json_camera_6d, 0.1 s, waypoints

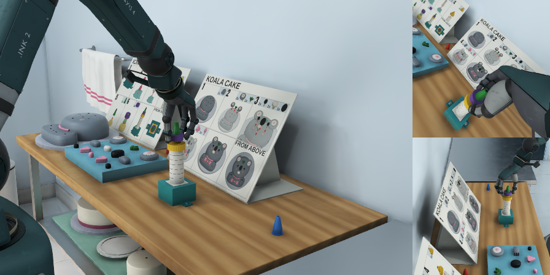R -72 -6 1209, -12 92 36, 63 -22 75, 39, tips 15 17 124, 21 71 126, 5 71 125. Base. Camera 1285, 1 -96 -27
{"arm": {"position": [-0.072, -0.006, 1.209], "rotation": [-0.771, -0.314, 0.553, 0.626, -0.216, 0.750], "gripper": 0.039, "thumb": [0.015, 0.017, 0.124], "index": [0.021, 0.071, 0.126], "middle": [0.005, 0.071, 0.125]}, "base": [0.000, 0.000, 0.000]}

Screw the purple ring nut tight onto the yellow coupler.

{"arm": {"position": [-0.076, -0.006, 1.209], "rotation": [-0.916, 0.397, 0.058, -0.060, -0.278, 0.959], "gripper": 0.039, "thumb": [0.015, 0.020, 0.124], "index": [0.021, 0.074, 0.125], "middle": [0.004, 0.073, 0.125]}, "base": [0.000, 0.000, 0.000]}
